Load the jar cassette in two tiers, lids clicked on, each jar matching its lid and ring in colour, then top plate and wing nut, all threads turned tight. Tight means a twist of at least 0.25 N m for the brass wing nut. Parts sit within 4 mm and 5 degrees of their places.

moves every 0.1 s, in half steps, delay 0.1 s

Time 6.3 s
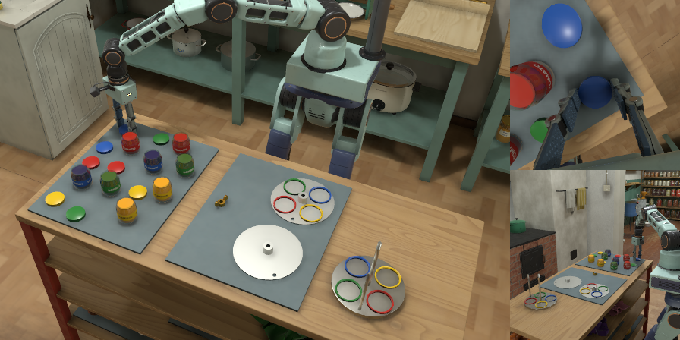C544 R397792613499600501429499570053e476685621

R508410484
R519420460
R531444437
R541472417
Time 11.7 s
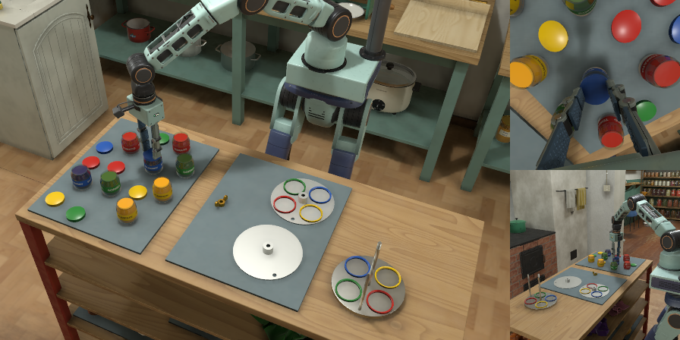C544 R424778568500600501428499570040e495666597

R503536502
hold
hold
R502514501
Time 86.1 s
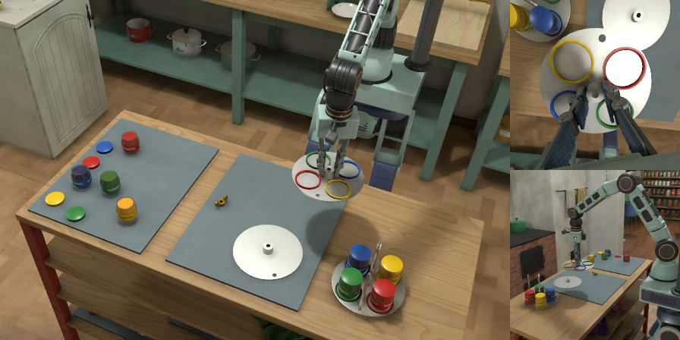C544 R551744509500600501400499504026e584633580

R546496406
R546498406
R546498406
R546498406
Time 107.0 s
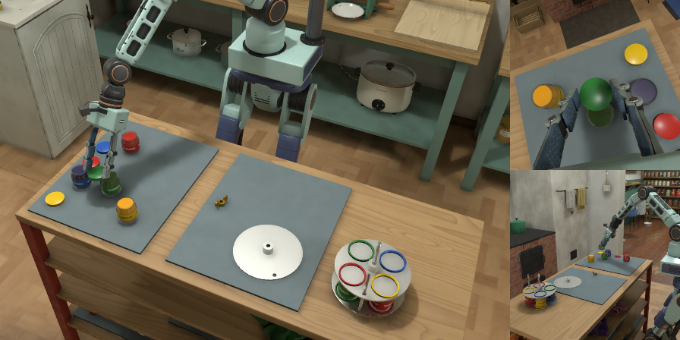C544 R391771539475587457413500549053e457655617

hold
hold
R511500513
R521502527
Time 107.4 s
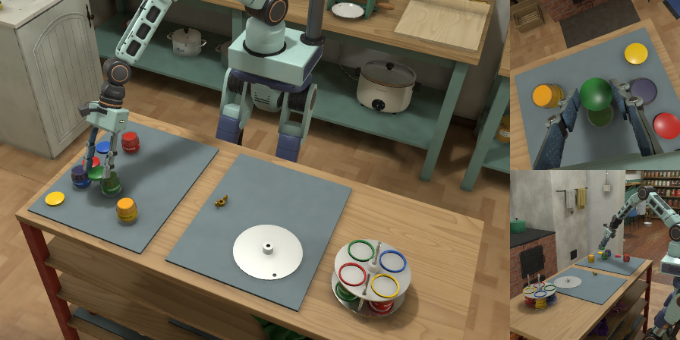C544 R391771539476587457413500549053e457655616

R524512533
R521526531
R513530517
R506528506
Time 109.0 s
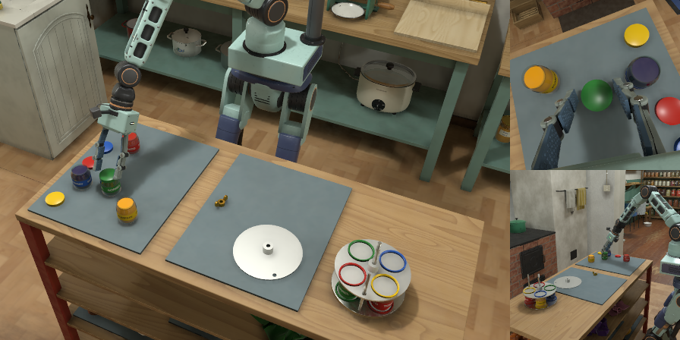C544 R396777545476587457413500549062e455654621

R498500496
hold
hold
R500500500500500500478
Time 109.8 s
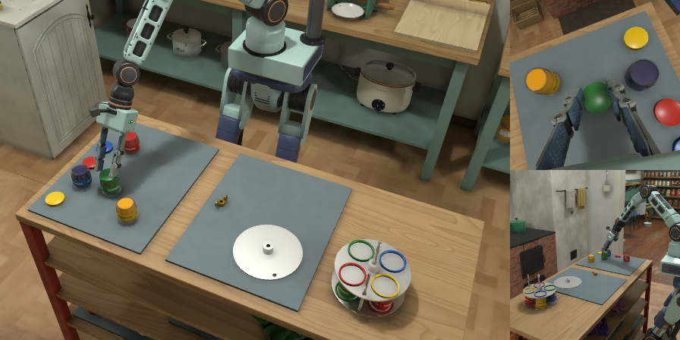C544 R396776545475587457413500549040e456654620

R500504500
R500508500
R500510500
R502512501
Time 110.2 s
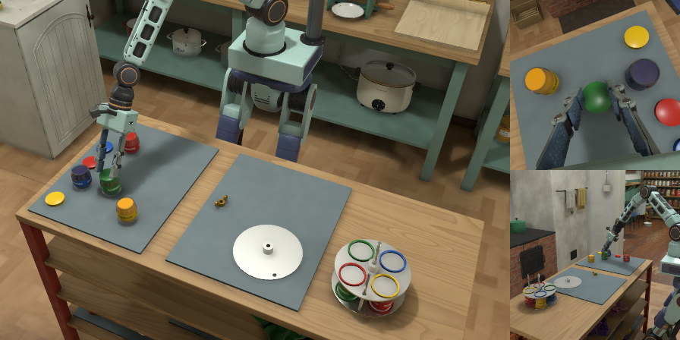C544 R396778544476587457413500549040e455654620

R502522504
R504534505
R504536505
hold
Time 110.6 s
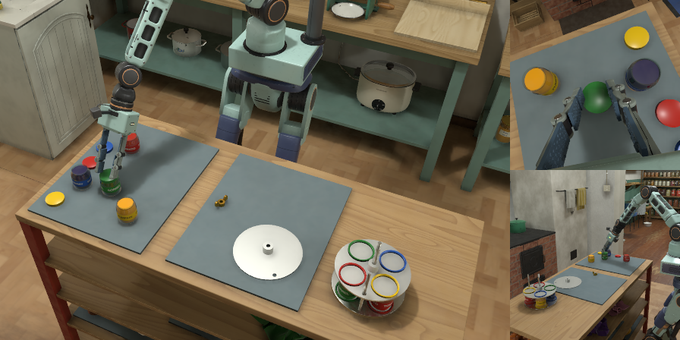C544 R396778544474586455413499549040e454655621

hold
R502514504
R500498500504500498524
R500494500
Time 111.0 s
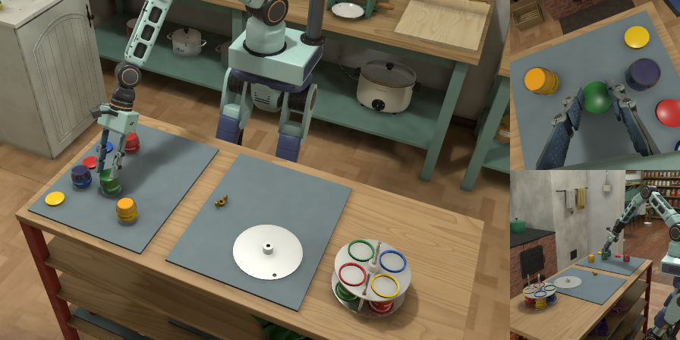C544 R396778544475586456413500549040e454655621

hold
hold
hold
hold
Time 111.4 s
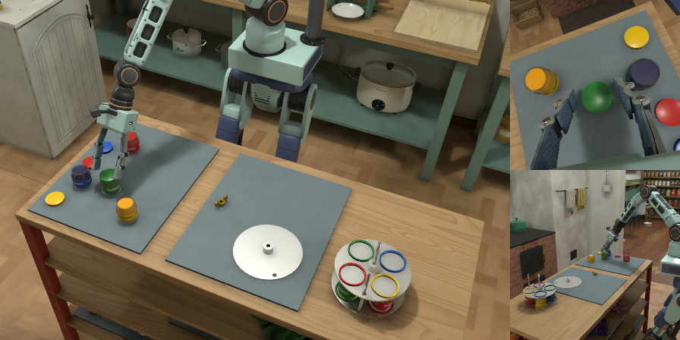C544 R396777545475587457413499549065e455654620

hold
R502512504
R505522508
R503518507
R501508503
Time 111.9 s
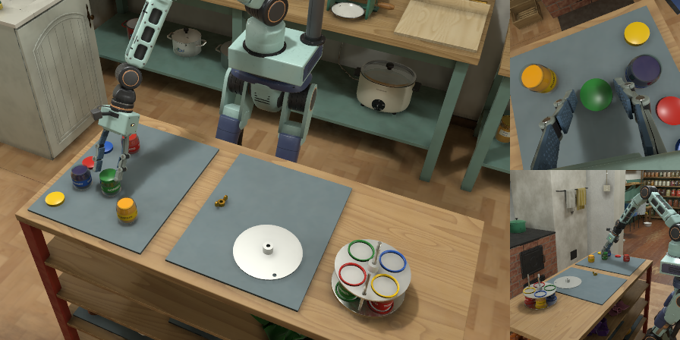C544 R396780546475587457413499549065e454655621

hold
hold
R500500500500500500475
hold
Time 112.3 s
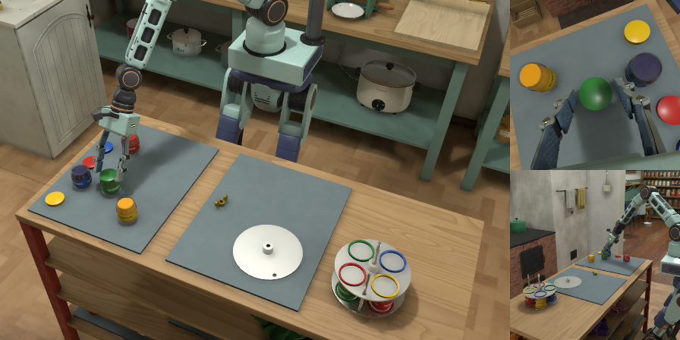C544 R396781546475587457413499549065e453656621

hold
hold
hold
hold
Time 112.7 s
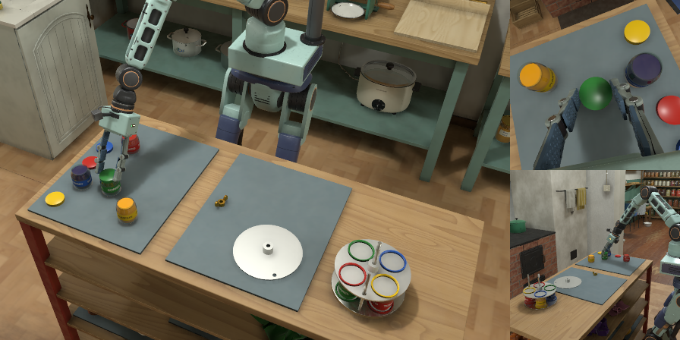C544 R396781546475587457413499549053e453656621

R500496500
R500476500
R504450498500496500500
R522426490500492500500
R542414481500490500500
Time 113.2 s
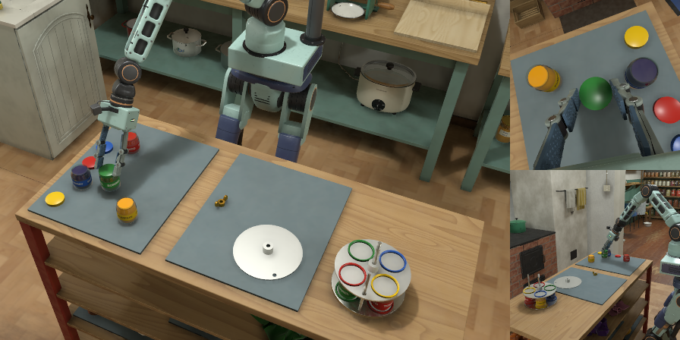C544 R397774545476587456412499547053e456653622

R566422472500488500500
R586444466500486500500e561458495
R599464460500486500500
R601478456500488500500
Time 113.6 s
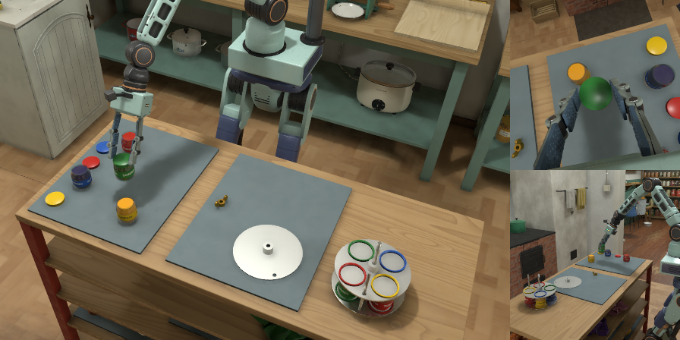C544 R413759539480587454408499538053e467642623

R603490457500488500500
R603496457501488498500
R606498457501486498500
R603500457500486500500
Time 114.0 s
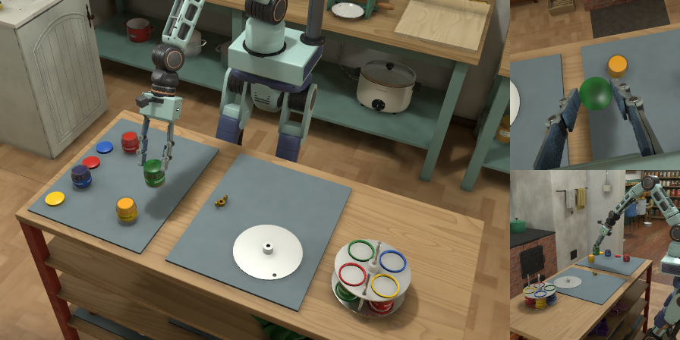C544 R435757529485587453405499530053e479638619

R603500457498486499500
R606498457498486499500
R605498458500488500500
R605498458500488500500
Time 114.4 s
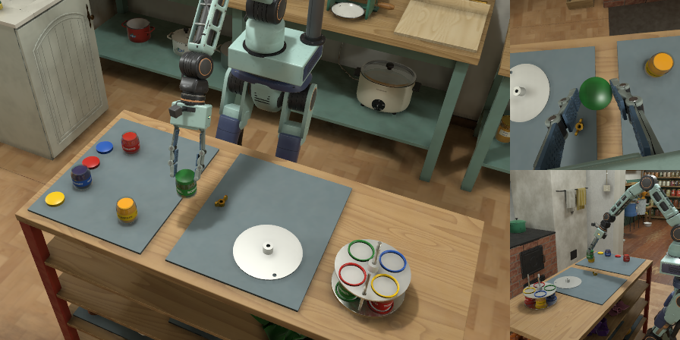C544 R458757520490587451402500520053e488637615

R603498457500486500500
R602500459498486499500
R606500457498488499500
R605498458500488500500
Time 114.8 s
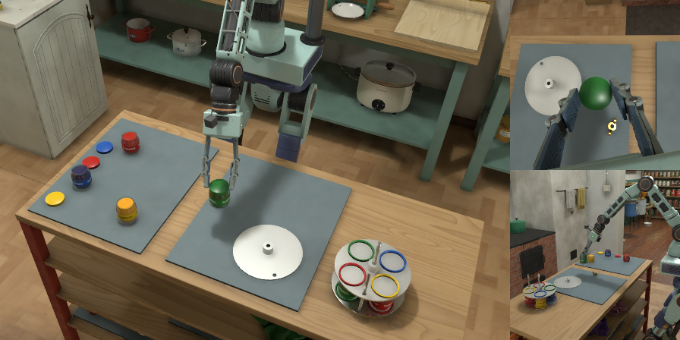C544 R481757510494587450401500510053e499638610

R605498458500486500500
R603498457498486499500
R603500457498488499500
R605498458500488500500
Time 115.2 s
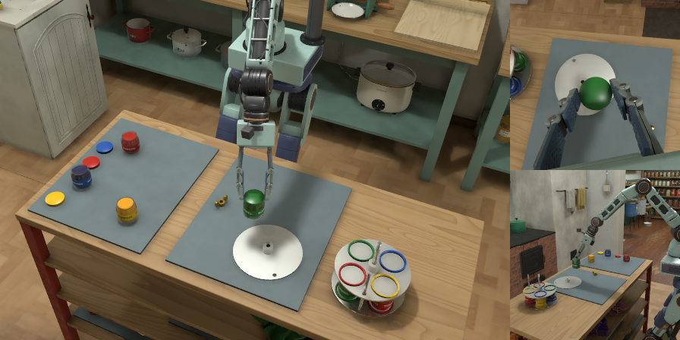C544 R504757501499587450400500501053e511641605

R605498458500488500500
R603498457498486499500
R603498457498486499500e553532478
R603498457498488499500e555536479
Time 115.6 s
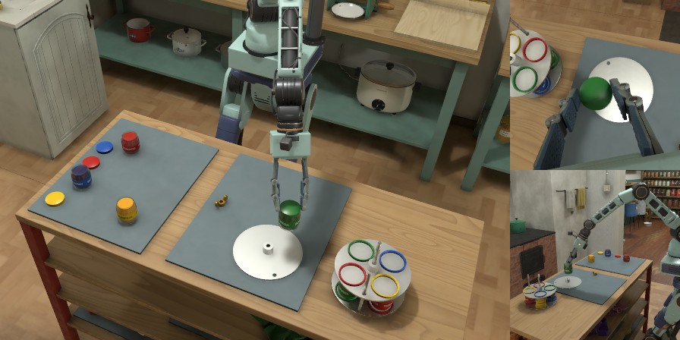C544 R526757491504587451400500491053e522647600

R605498458497488501500e548540478
R603498457497486501500
R603498457498486499500
R602498459498488499500
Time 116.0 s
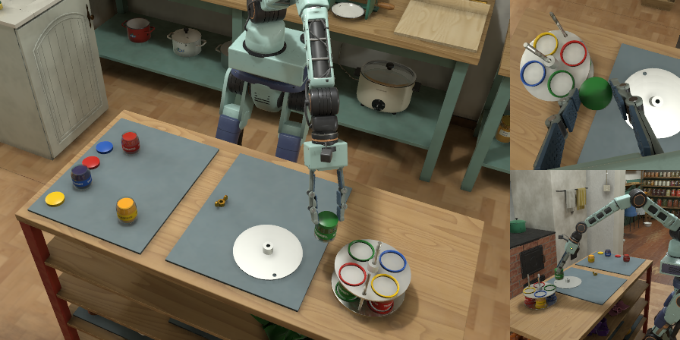C544 R549757482509587451402499481053e533656595

R593498463498488499500
R577498470498490499500
R547504480498494499500
R524512491
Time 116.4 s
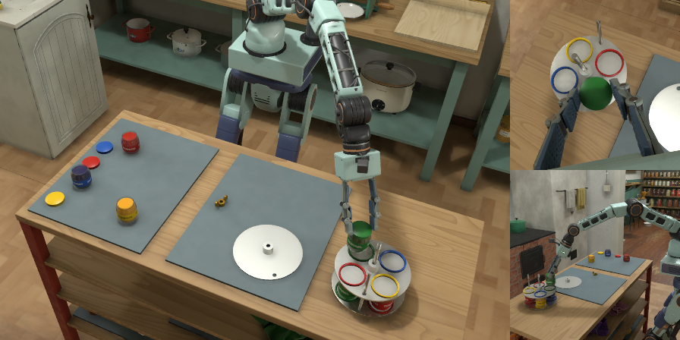C544 R568757474512587452403499474053e540668590

R508518495
R501518498
R497516501
R499508502
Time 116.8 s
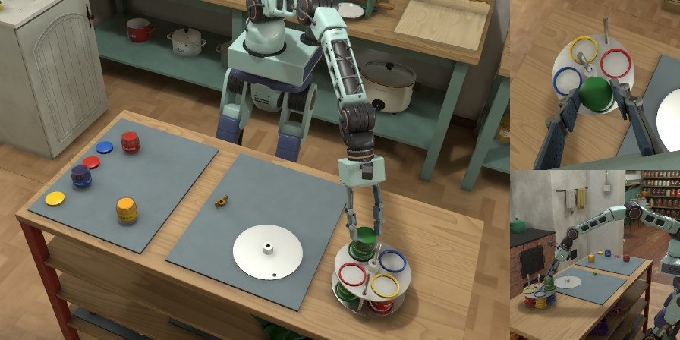C544 R570761473513586451404499473053e542672588

R500502500
hold
hold
R500502500500500500514
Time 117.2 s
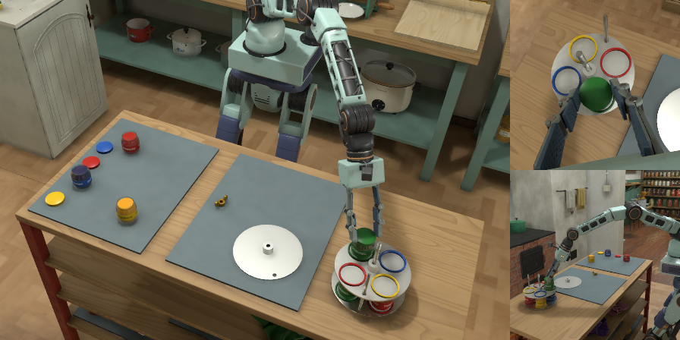C544 R570762473513586451404499473053e542673588

hold
hold
hold
R499490502
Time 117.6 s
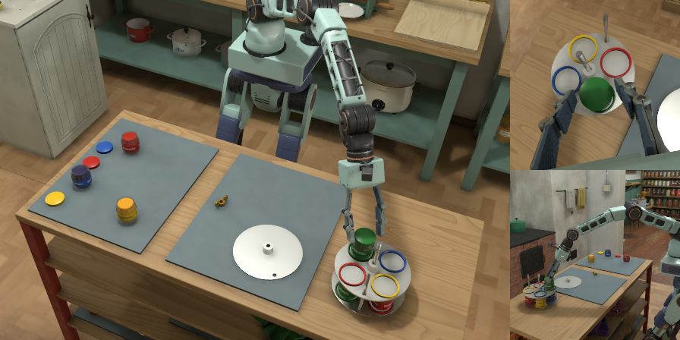C544 R570762473513586451404499473067e542673588

R497472501
R480466506500502500500
R447472514500508500500
R419482521500512500500
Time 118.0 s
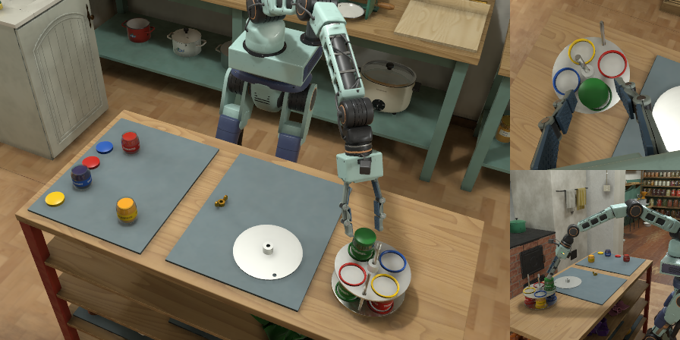C544 R566757474512586451403499475067e541669589

R402488527500514500500
R395494530503516499500
R393498529503516499500
R393500529502516501500
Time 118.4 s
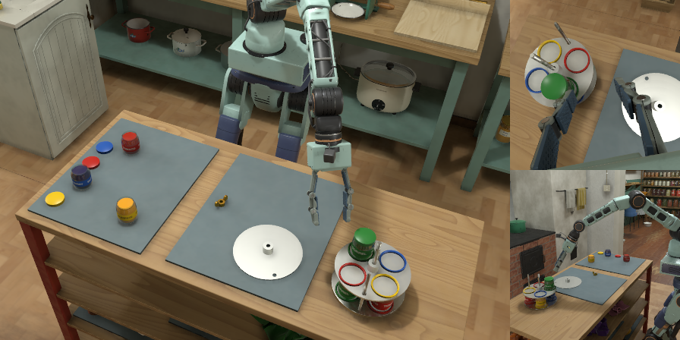C544 R545755480507586450401500486067e533658594

R393500529500516500500
R392500531500516500500
R393500529502516501500
R393500529502516501500e471480513
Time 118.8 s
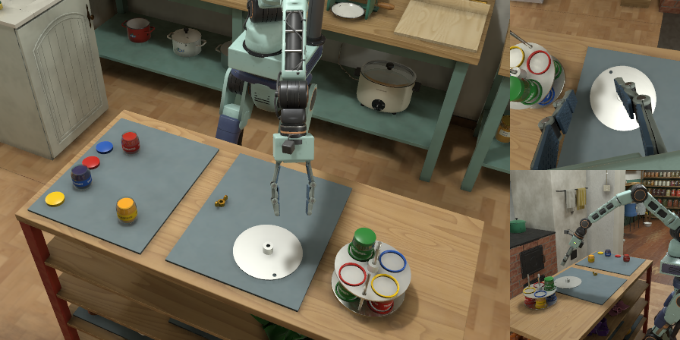C544 R522755487501586450400500497067e524650598

R393500529502516501500
R395500530502514501500
R392502531499514502500
R392500528499516502500
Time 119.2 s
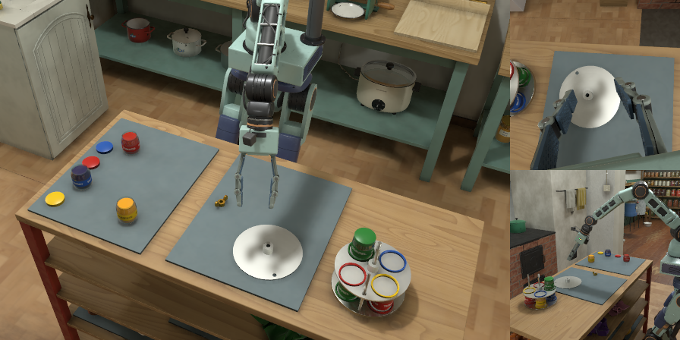C544 R499755493495587450400500509067e516646600

R393500529502516501500
R393500529500516500500
R392500531500516500500
R392500531500516500500
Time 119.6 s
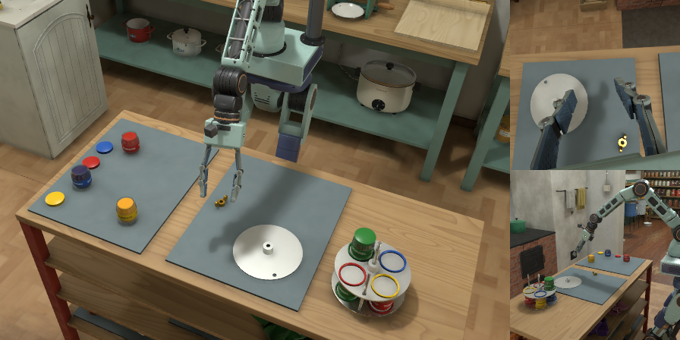C544 R475755500489586451402500520067e506644603

R395500530502516501500
R393502529502516501500
R393502529500516500500
R393502529500516500500
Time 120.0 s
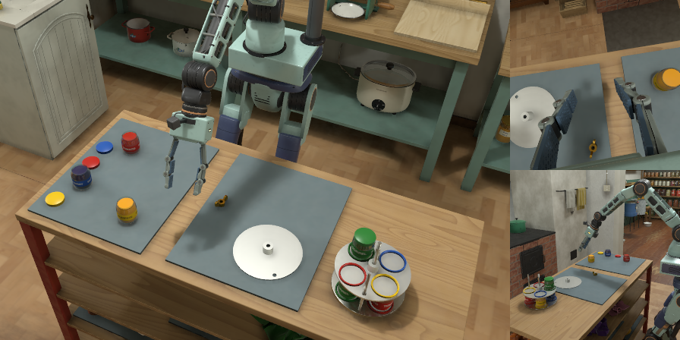C544 R452755507484587453405499532067e497644604

R392500531500516500500
R393498529500514500500
R395500530500516500500
R392500531499516502500
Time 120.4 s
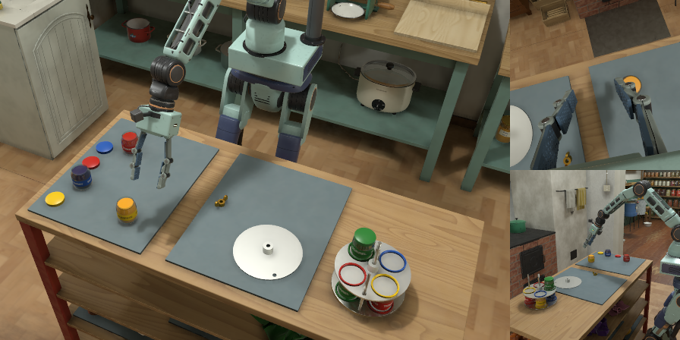C544 R429755513479587455409500543067e487646605

R395500530499516502500
R392500531500516500500
R393500529500516500500e462528493
R393500529501514503500
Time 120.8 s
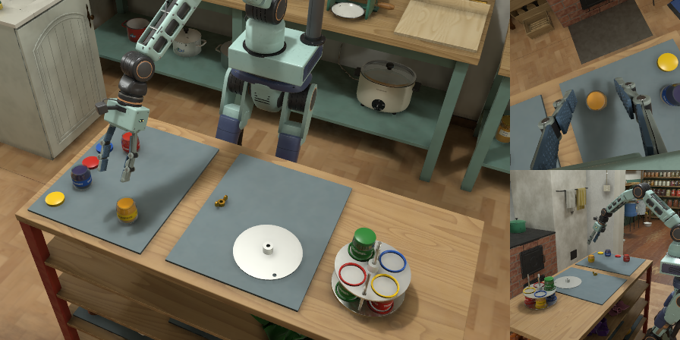C544 R405755520474587458415500553067e477650606

R393500529499516502500
R392506531500516500500
R394512532500516500500
R398522529499516502500
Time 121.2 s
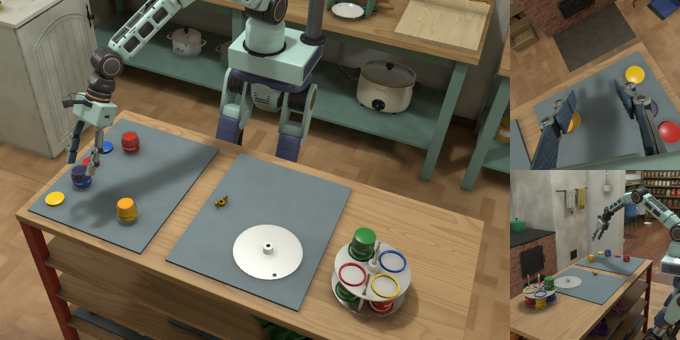C544 R382756527469587462422500562067e467658605

R401534529499516502500
R413554524499516502500
R429574520499516502500
R452578513499512502500
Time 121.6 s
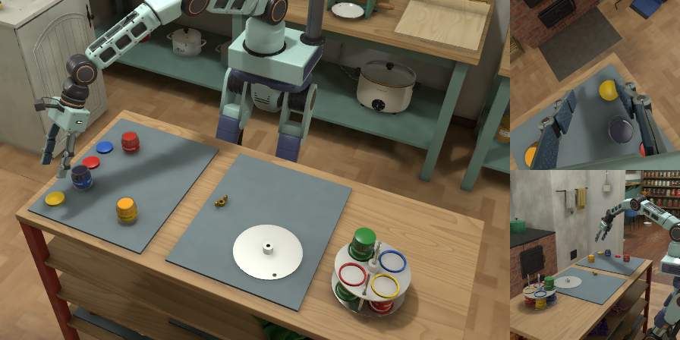C544 R362765532464587466430500571067e456672604

R475566506499510502500
R492544502
R500518500
R502502501500502500500
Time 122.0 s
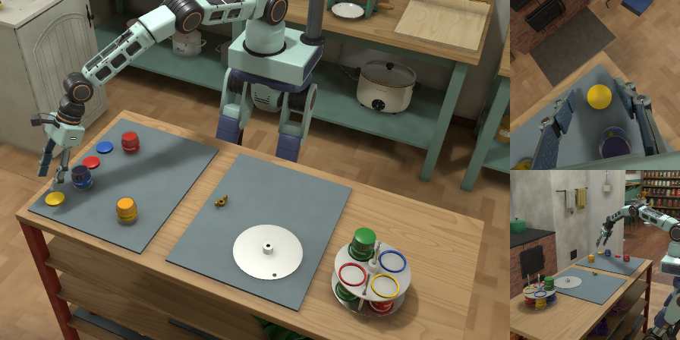C544 R357777534462587468434500575067e451684603

hold
hold
R500518500
R500536500
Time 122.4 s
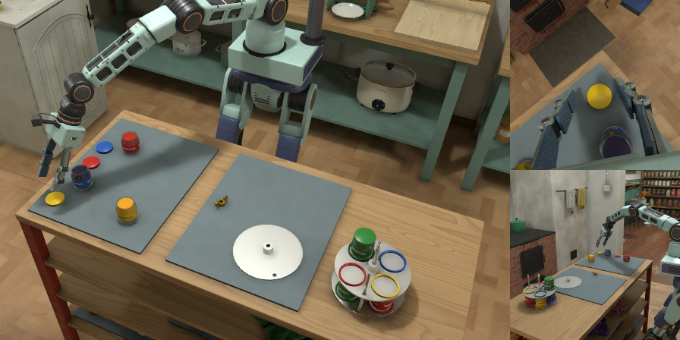C544 R357777534462587468435500576067e451684603

R498550499
R499552497
R503546499
R500534500
